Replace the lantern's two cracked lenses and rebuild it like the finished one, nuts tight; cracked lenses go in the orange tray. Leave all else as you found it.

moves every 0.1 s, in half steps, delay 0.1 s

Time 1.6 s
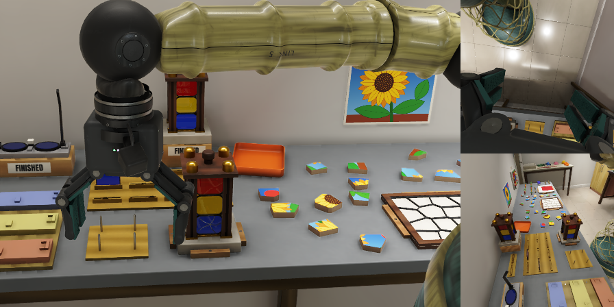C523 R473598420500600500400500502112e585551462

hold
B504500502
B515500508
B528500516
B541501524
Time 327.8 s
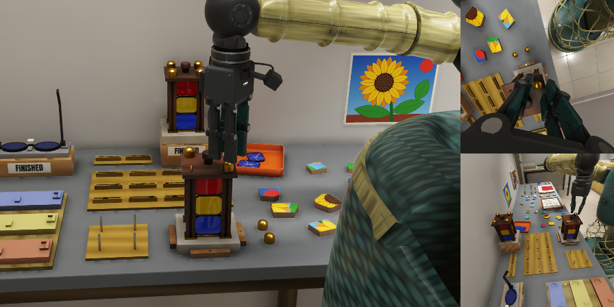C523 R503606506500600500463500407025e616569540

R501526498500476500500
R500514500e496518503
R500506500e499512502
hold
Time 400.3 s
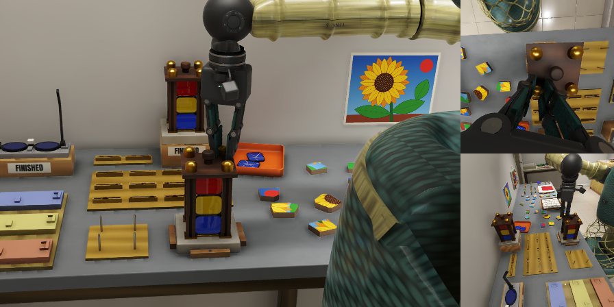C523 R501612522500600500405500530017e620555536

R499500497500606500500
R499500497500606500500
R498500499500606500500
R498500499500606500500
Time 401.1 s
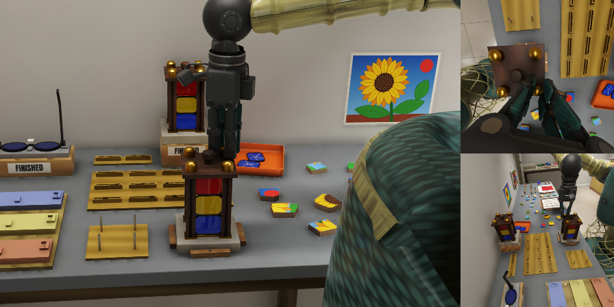C523 R501612522500600500532500595017e619536527

R498500499500606500500
R498500499501606498500
R498500499501606498500
R498500499501604498500
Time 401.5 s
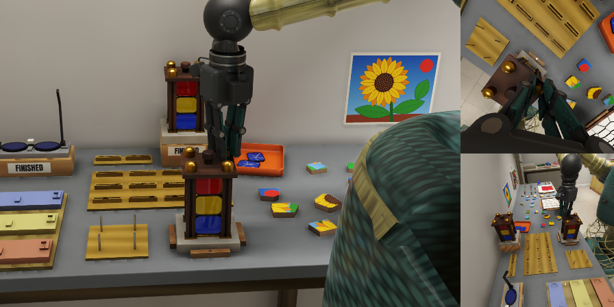C523 R501612521500600500590501543017e618526521

R498500499501606498500
R498500499501606498500
R498500499501606498500
R498500499501604498500
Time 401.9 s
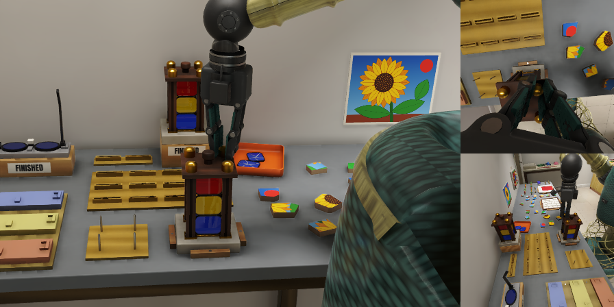C523 R501612521500600500594500465017e614514512

R498500499501604498500
R498500499501604498500
R498498499501602498500
R500498500501588498500
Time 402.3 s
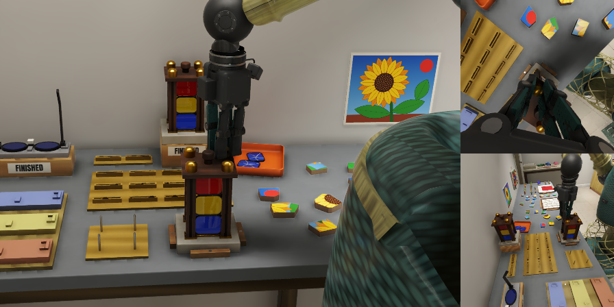C523 R501612521500600500541500409017e607503499

R500498500501570498500
R500498500501562498500e448456421
R500498500501546498500e441456411
R500498500503520499510
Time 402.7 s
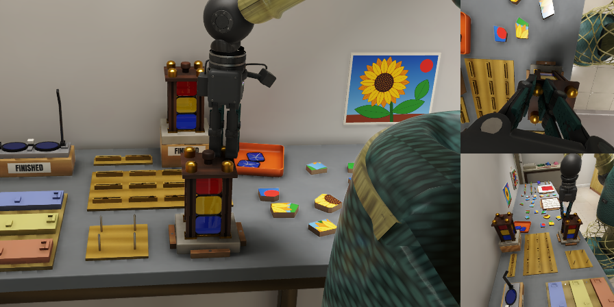C523 R500612521500600499484499401017e598494486

R500498500503504499508
hold
hold
R498500499500498500500
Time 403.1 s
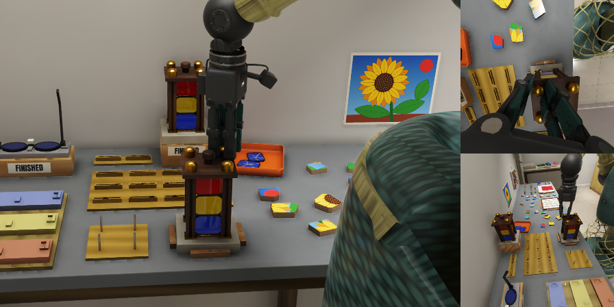C523 R501612521500600500475500403025e594492479

hold
hold
hold
R500496500500498500500
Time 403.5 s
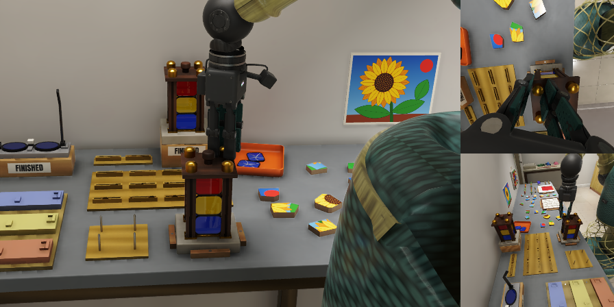C523 R500612521500600500475500403025e594492480

R502480501500484500500
R501466503500464500500
R500472500500434500500
R500490500500408500500
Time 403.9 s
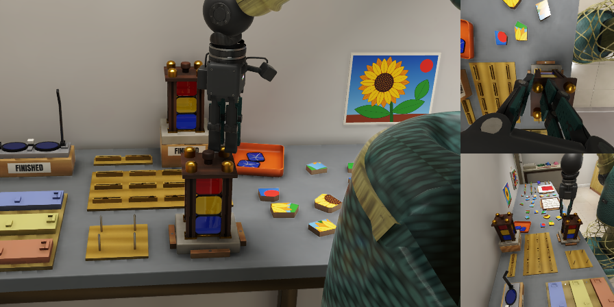C523 R501608521500600500488500401025e598492482

R500502500498396499500e543540570
R500502500498394499500
R498500499500392500500
R498500499499392502500
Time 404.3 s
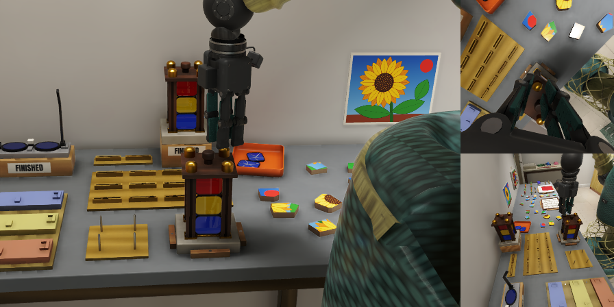C523 R501606521500600500559500419025e607500496

R500502500499392502500
R500502500500392500500
R499500497500392500500
R499500497500394500500
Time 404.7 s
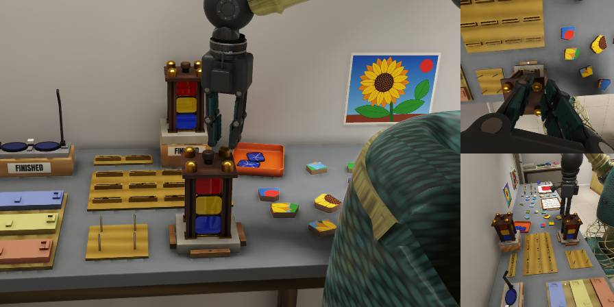C523 R501606521500600500599500487025e614512510

R500500500500394500500
R500500500500392500500
R498500499500392500500
R499502497500392500500
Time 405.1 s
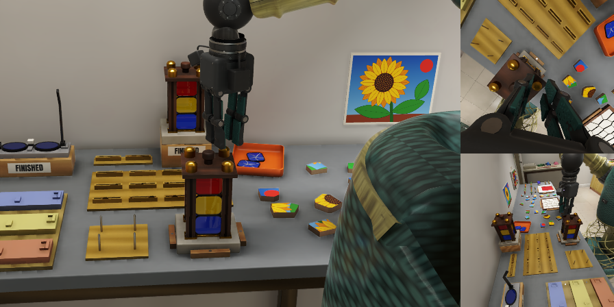C523 R501606522500600500578500563025e618524520

R498500499500394500500
R498500499500394500500
R498500499498392499500
R501502498498392499500
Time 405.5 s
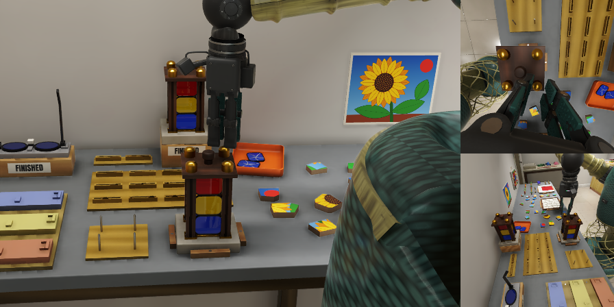C523 R501606521500600500508500600025e620535527

R500502500500392500500
R499500497500392500500
R499500497500394500500
R498500499500394500500
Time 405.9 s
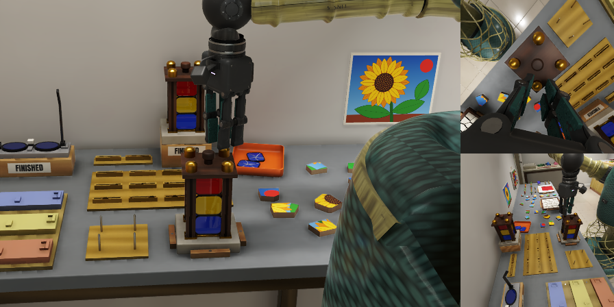C523 R501606521500600500433500574025e620545532

R500500500500392500500
R500500500500392500500
R498500499500392500500
R498500499500394500500
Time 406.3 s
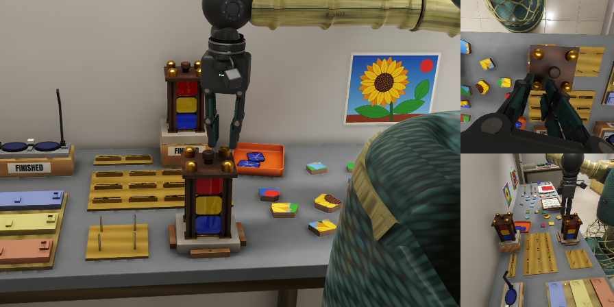C523 R501606521500600500400500503025e620554536

R501500498500396500500e496542513
R498500499500396500500
R500502500500396500500
R498502499500398500500
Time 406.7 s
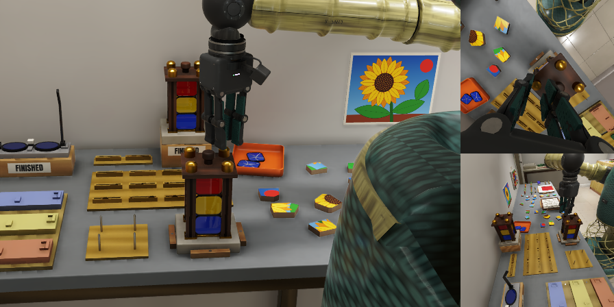C523 R501606521500600500428500431025e619563538

R499510497500420500500
R501526498500446500500
R500528500500472500500
R500518500500490500500
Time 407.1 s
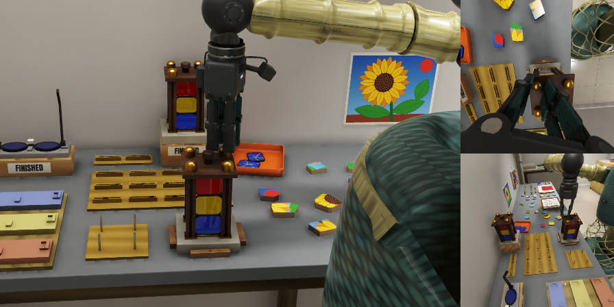C523 R501609521500600500480500402025e618569540

R500508500
hold
R500500500
hold
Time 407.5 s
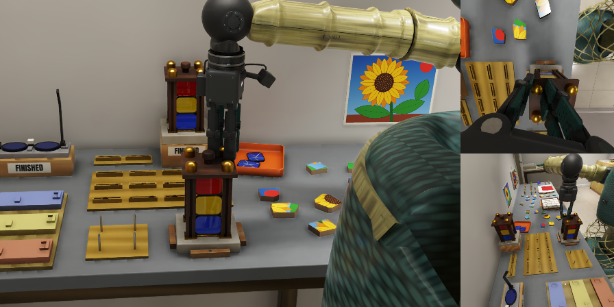C523 R501612522500600500484500401025e618570540

hold
hold
R500500500500500500484
hold
hold
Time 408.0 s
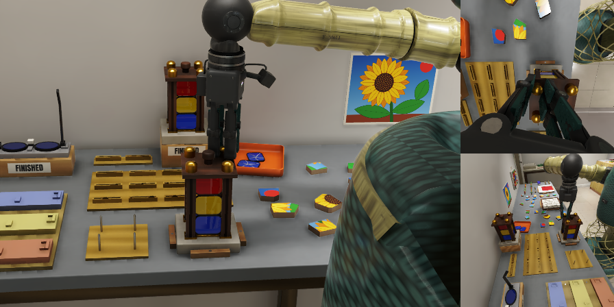C523 R501612522500600500484500401018e618570540

hold
R499498497500504500500
R499498497500536500500e498498499
R499498497500578500500
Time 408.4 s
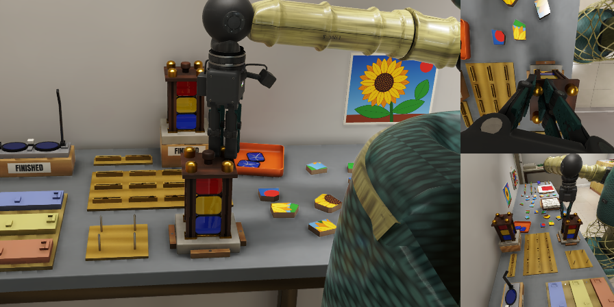C523 R501612522500600500479500402017e618570540

R499498497500600500500
R499498497500606500500
R498498499500606500500
R499498497500606500500e502470492
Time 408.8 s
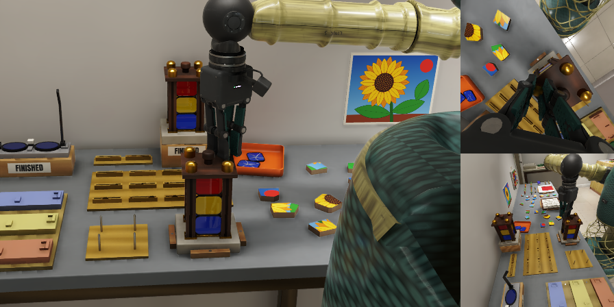C523 R501612522500600500419500442017e619565539

R499498497500604500500
R499498497500606500500
R497498496498606499500
R497498496498604499500
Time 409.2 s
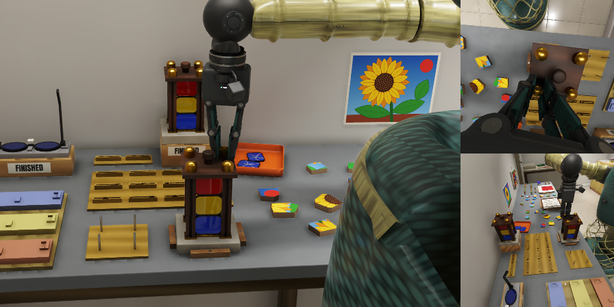C523 R501612522500600500401500517017e620558537

R499500497500606500500
R499500497500606500500e499462484
R497498496498606499500
R497498496498606499500
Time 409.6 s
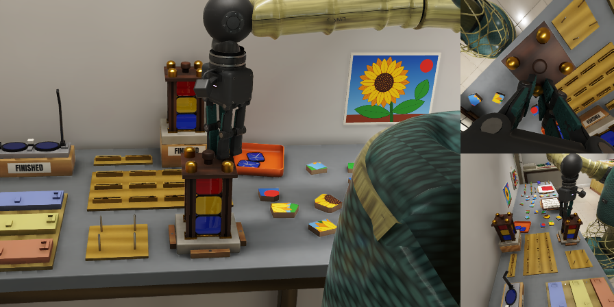C523 R501612522500600500443500582017e620549534

R499500497501606498500
R499500497501606498500
R497498496500606500500e495458478
R497498496500606500500
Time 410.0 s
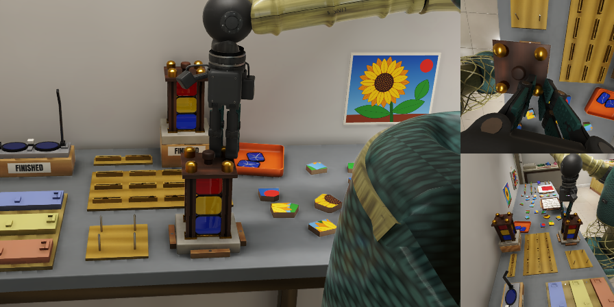C523 R501612521500600500519500598017e620539529

R499498497500604500500
R499498497500606500500
R499498497500606500500
R499498497500604500500
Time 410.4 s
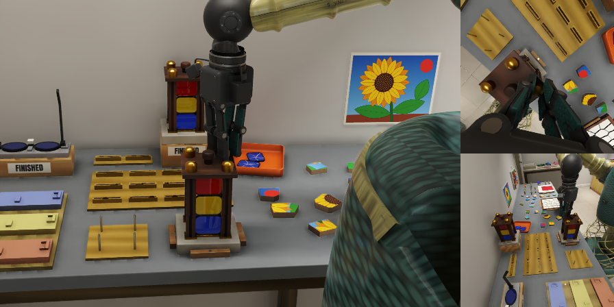C523 R501612521499600500584500555017e618529523

R499498497499606497500
R499498497499604497500
R499498497500604500500
R499498497501606498500
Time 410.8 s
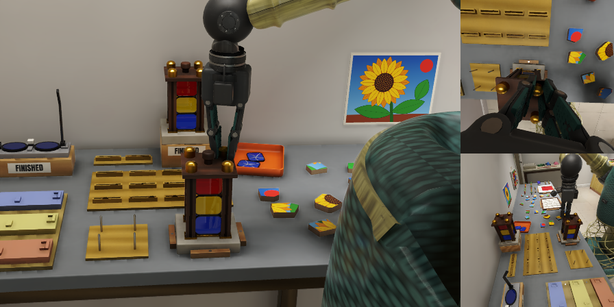C523 R501612521500600500598500479017e615518515

R499498497501606498500
R499498497501604498500
R499498497501606498500
R499498497501604498500
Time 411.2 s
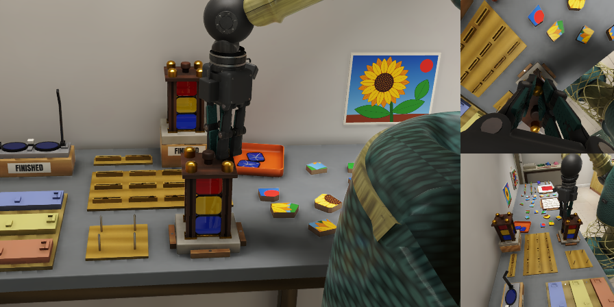C523 R501612521499600500553500415017e609506503

R499498497501590498500
R499498497501574498500
R499498497501564498500e454460430
R500498500501550498500e441456415
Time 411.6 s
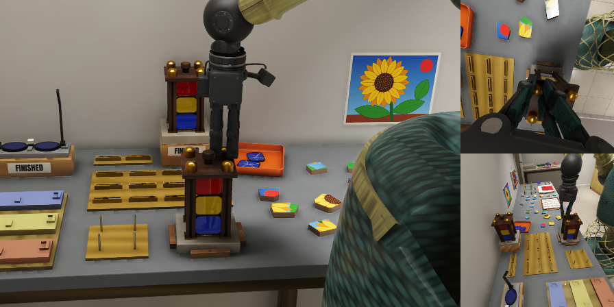C523 R501612521500600500492500400017e602497491

R500496500501526498500
R500496500501506498510e485490477
R502498501500500500508
hold
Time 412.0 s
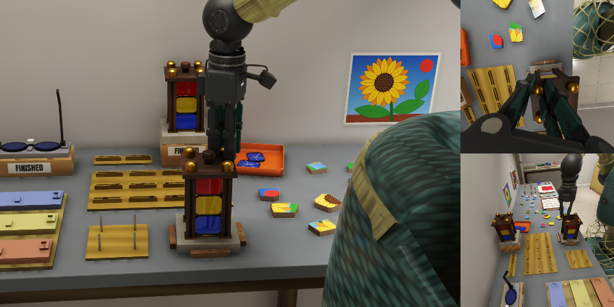C523 R501612521500600500475500403027e594491479

hold
hold
R500500500
hold
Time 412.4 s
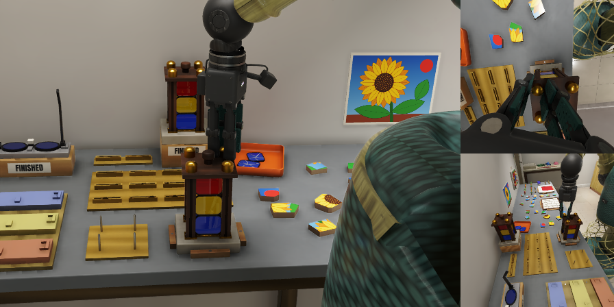C523 R500612521500600500475500403025e594491479

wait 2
R500482500500484500500
R499466502500462500500
R501472503500434500500
R500490500500412500500
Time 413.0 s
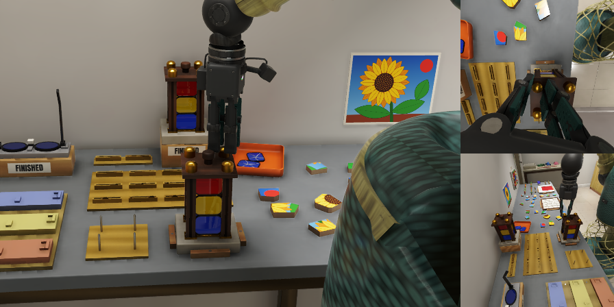C523 R500608521500600500488500401025e597492481

R498500499500402500500
R498502499500398500500
R500500500500398500500
R500500500498400499500
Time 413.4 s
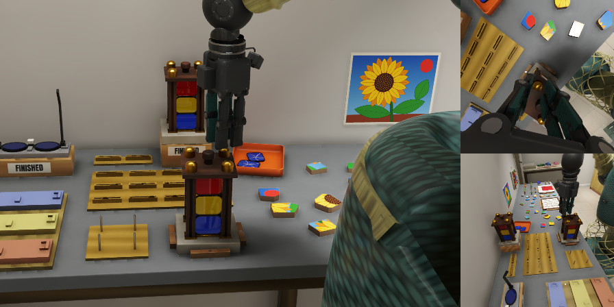C523 R500607521500600501556500417025e606499495

R499500497498400499500
R499502497499398502500
R498500499499398502500
R500504500500402500500
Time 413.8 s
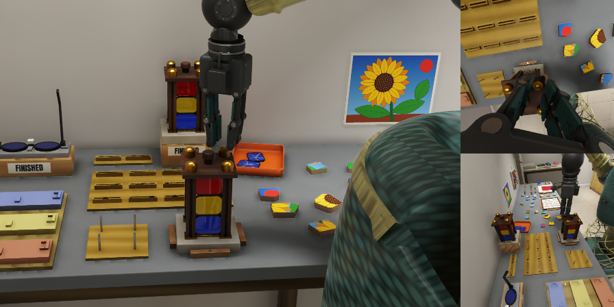C523 R500607521500600500598500479025e614511508

R500516500500426500500
R499528497500452500500
R499524497500476500500
R500516500
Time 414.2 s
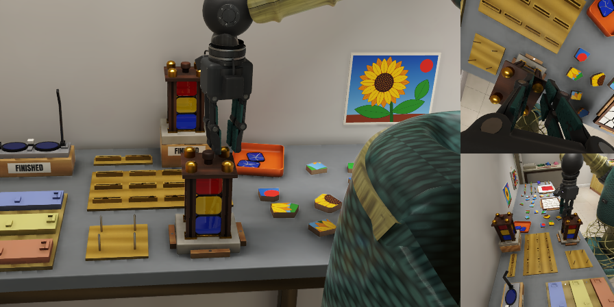C523 R501610521500600500594500535025e616520517

hold
hold
hold
R498500499500500500483
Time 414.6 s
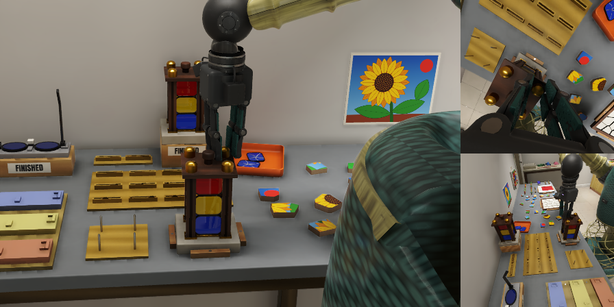C523 R501612521500600500593500538025e616521517

hold
hold
hold
R499500497500518500500
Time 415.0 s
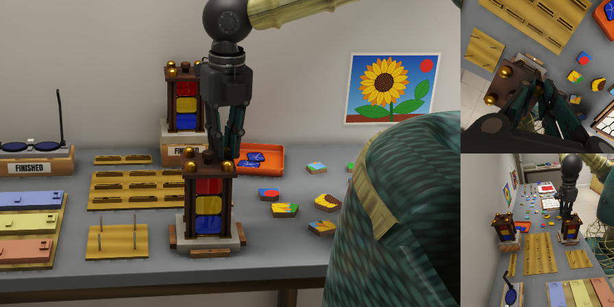C523 R501612521500600500593500538017e616521517

R499500497500550500500
R499500497500570500500
R499500497500578500500
R499500497500576500500
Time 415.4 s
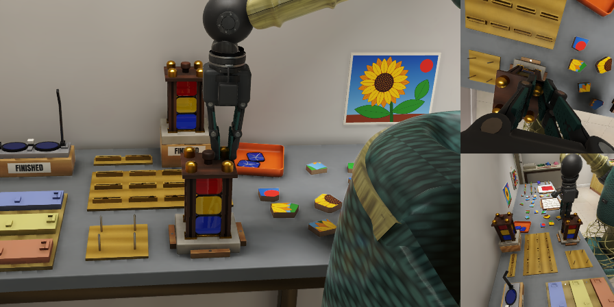C523 R501612521500600500600500501017e614517514

R499500497500572500500
R499500497500568500500
R498500499500566500500e475462456
R498500499500568500500
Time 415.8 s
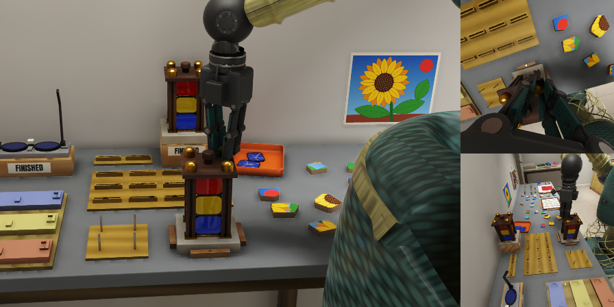C523 R501612521499600500587500450017e611509506

R498500499501568498500
R498498499501568498500
R498498499500568500500
R498498499500558500500
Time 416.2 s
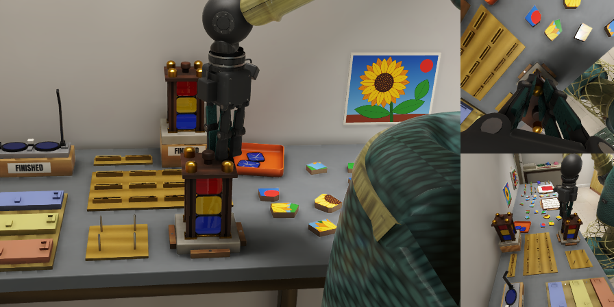C523 R500612521500600500552500415017e605501497

R498498499500540500500
R498498499500528500500
R500500500500492500500
hold
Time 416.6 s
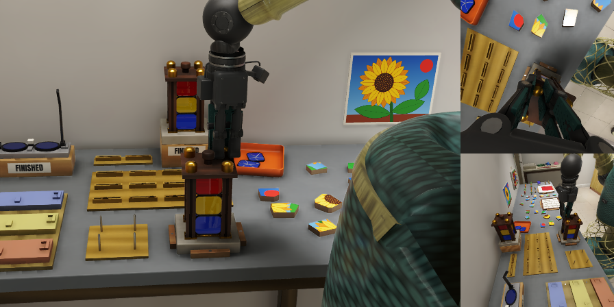C523 R500612521500600500529500404017e602498491

hold
hold
hold
R498500499500512500500
R498500499500524500500
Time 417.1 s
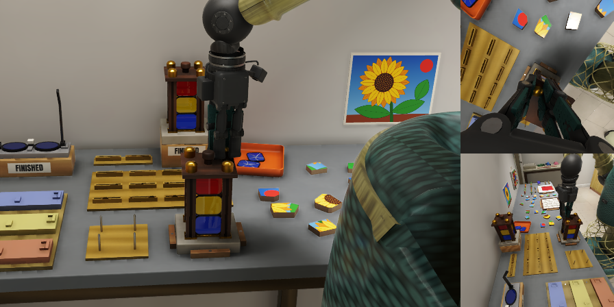C523 R500612521500600500536500407017e603499493

R498500499500520500500
hold
R500500500
hold
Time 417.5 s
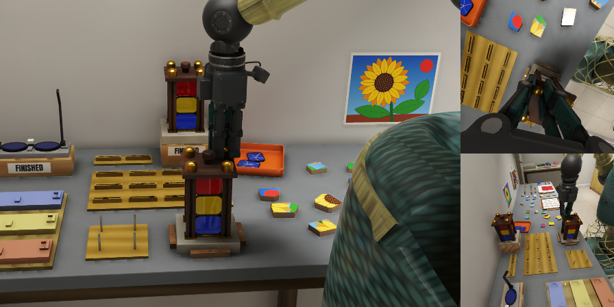C523 R500612521500600500526500403017e601497491

R500500500500502500510
R500500500500502500507
hold
R499500497500502500500
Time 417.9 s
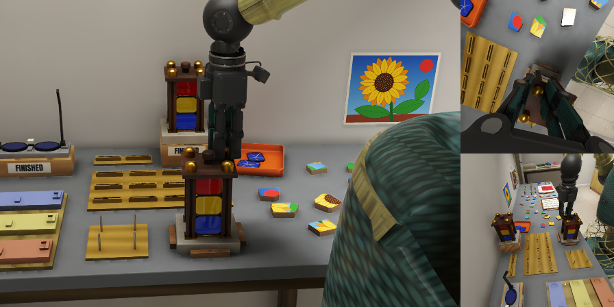C523 R501612521500600500525500403027e601497491

R498496499
R498472499
R502446496
R515422483
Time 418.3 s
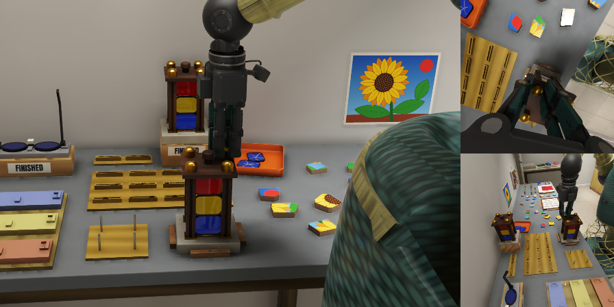C523 R501610521500600500525500403024e602497490

R532416471500500500540
R548424461500500500540
R553438455500500500540e574476476
R543456463498500499523e569496501
